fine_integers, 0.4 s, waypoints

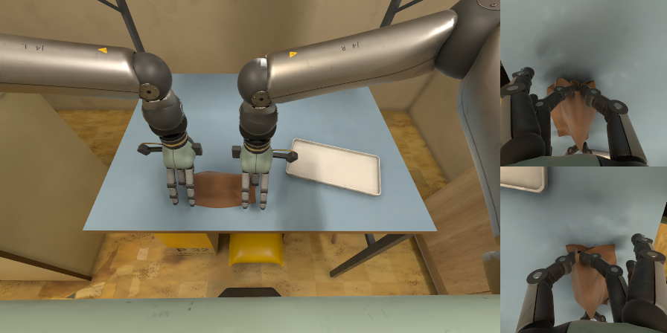R 458 -18 39, -1 0 -100, -100 7 1, 0, tips 0 -18 144, 23 78 145, 0 -1 144, -23 78 145. L 472 165 41, -1 -1 -100, 100 -6 -1, 0, tips 0 1 143, 23 -80 144, 0 -16 144, -23 -83 143. Base. Camera 128 0 576, 57 -1 -82, -1 -100 0
45814,-1832,3945,21420,-22941,-120,0,0,-1765,14372,2303,7798,14532,0,-143,14387,-2303,7809,14503,47186,16502,4107,22888,21500,-140,0,0,135,14305,2303,-7983,14421,0,-1618,14416,-2303,-8276,14329,0,0,0

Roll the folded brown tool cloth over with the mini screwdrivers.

45808,-1877,3561,21418,-22942,-118,0,0,751,13196,2303,7781,14543,0,-3233,12024,-2303,7786,14497,47183,16458,3618,22887,21499,-135,0,0,-2068,12816,2303,-7820,14479,0,1730,12554,-2303,-8203,14285,52,59,-4
